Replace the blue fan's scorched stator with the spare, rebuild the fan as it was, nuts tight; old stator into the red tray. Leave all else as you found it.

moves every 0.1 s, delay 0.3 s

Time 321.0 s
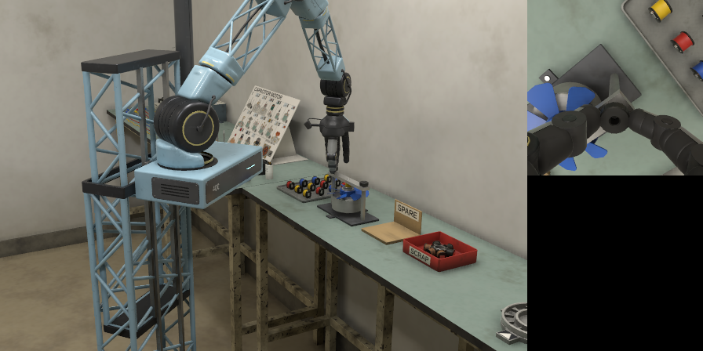C517 R558660794500600500535500594022t500476675i530594676m500521677r470594676e516505728

R500500499500552500500
R500501499500553500500
R500501500500553500500
R500501500500553500500
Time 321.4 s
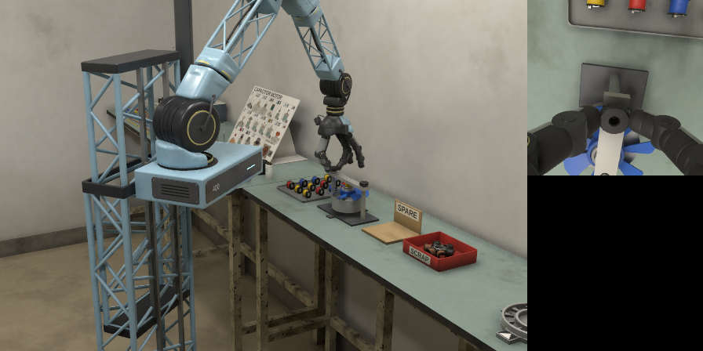C517 R558660794500600500590500543022t500476675i530594676m500521677r470594676e508504736

R500501500500552500500
R500500500500552500500e479503520
R500501500500552500500
R500501500500551500500
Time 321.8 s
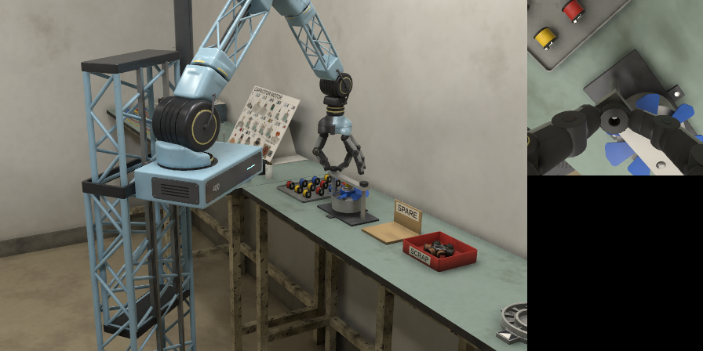C517 R558660794500600500594500466022t500476675i530594676m500521677r470594676e501504743

R500501500500551500500
R500501500500551500500
R500501500500552500500
R500501500500551500500
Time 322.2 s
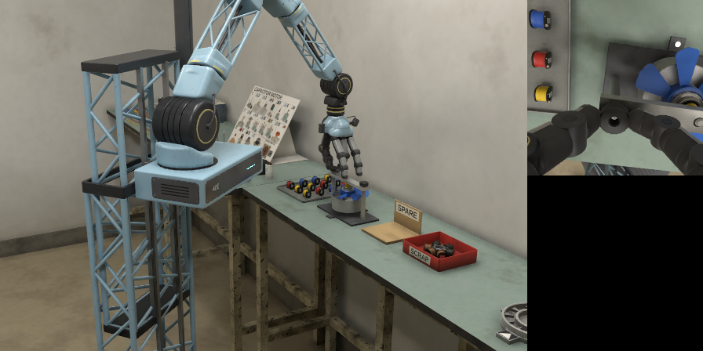C517 R558660793499600500544500410022t500476675i530594676m500521677r470594676e493506751

R500501500500550500500
R500501500500549500500
R500500500500543500500
R500501500500534500500
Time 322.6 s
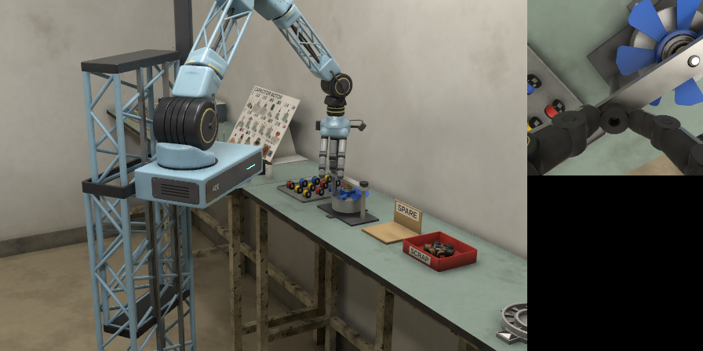C517 R558660793499600500470500405022t500476675i530594676m500521677r470594676e485508758

R501501500500520500500
hold
hold
R500500500500500500500
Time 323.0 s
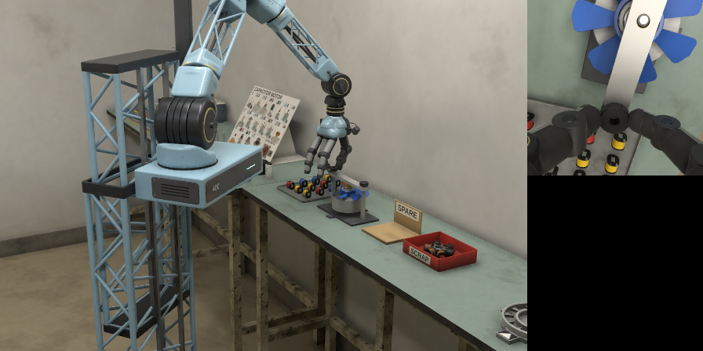C517 R558660793500600501419500441022t500476675i530594676m500521677r470594676e479512764

hold
hold
hold
R500500500500500500500
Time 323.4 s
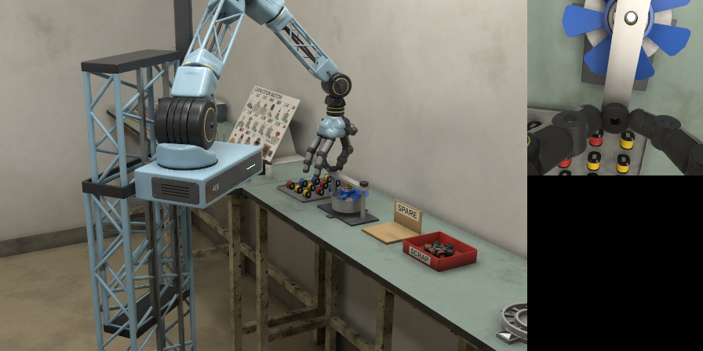C517 R558660793500600501415500447022t500476675i530594676m500521677r470594676e478512765

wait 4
R500500500500498500500t500504499m500492497
R501501500500497499500t500499500m500499500
R501501500500497499500m500501500
R500500500500495500500t500499500
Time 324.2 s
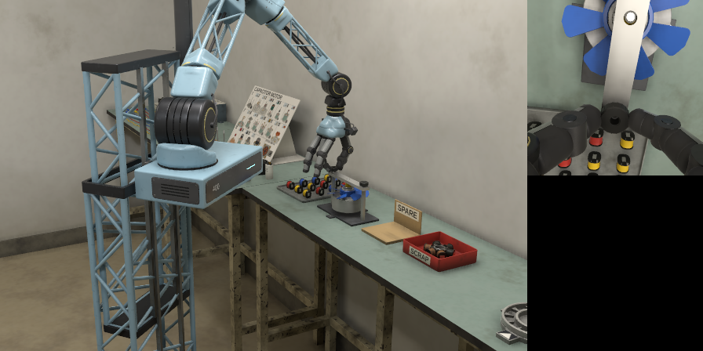C517 R558660793499600500415500447022t500476675i530594676m500521677r470594676e478512765

R500500500500486500500t500499500m500500499
R500500500500474500500t500498500i500502499m500501500r500502499
R500500500500462500500t500496500i500504498m500503500r500504498
R500500500500454500500t500496500
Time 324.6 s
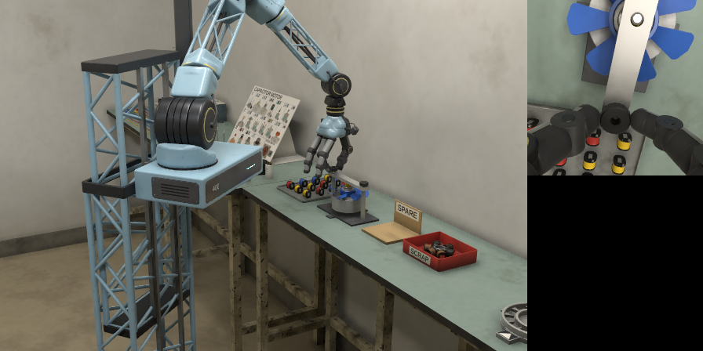C517 R558660794500600500420500440026t500475676i530594676m500524677r470594676e479512764

R500500499500450500500
R500499499500449500500i500512494r500514493
R500499500500449500500i500515491m500501501r500518490
R500500500500449500500i500520487r500516490
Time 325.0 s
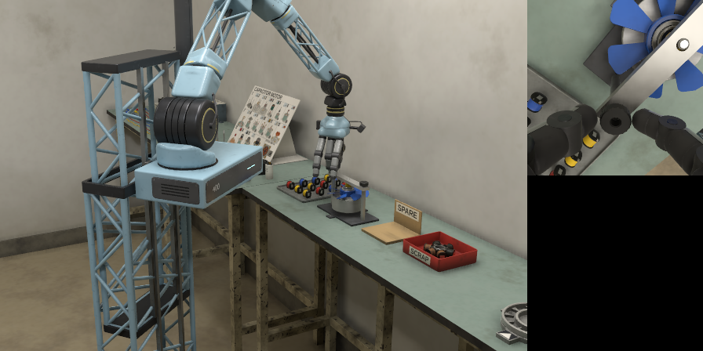C517 R558660794500600500466500406032t500471676i530597675m500526677r470597674e484509759

R500500500500449500500i500517488m500501501r500514490
R499500499500448500500r500511492
R499499500500447500500i500507495r500508494
R500499500500447500500r500504497
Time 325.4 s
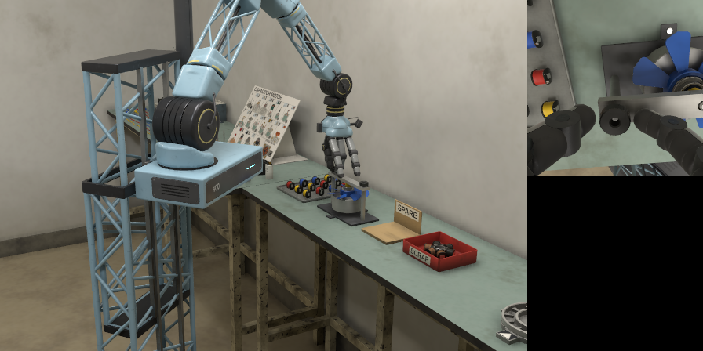C517 R558660794500600500541500409034t500470676i530614664m500527678r470614665e492506752

R500499500500447500500
R500500499500447500500
R500500499500447500500
R500500499500447501500r500501499
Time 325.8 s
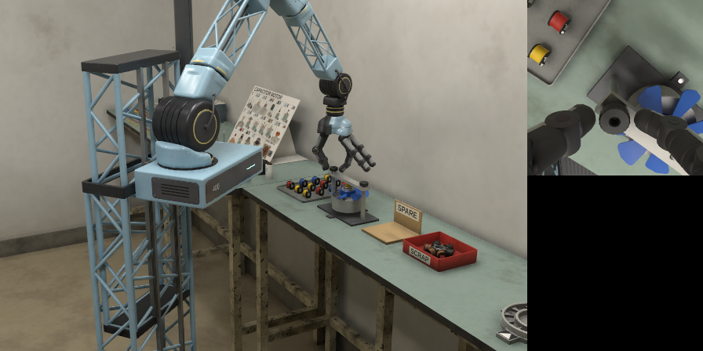C517 R558660794500600500593499464035t500470676i530624657m500528678r470625657e499504744

R500500500500447501500e517501484
R500500500500448500500
R499499500500447500500
R499499499500447500500i500500499
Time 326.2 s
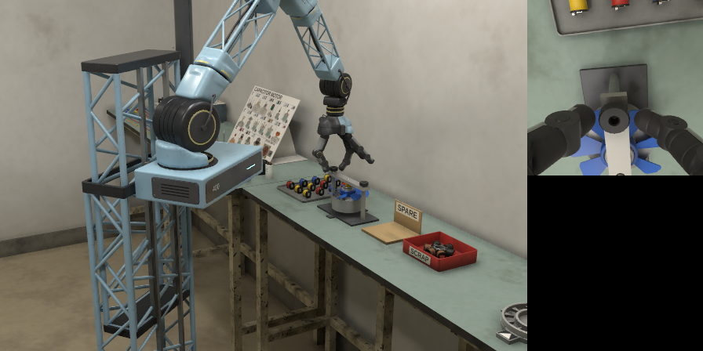C517 R558660793500600500591500542035t500470676i530624657m500528678r470624658e508504736

R500500499500448500500
R500500499500449500500i500501499
R500500500500450500500
R500500499500450500500
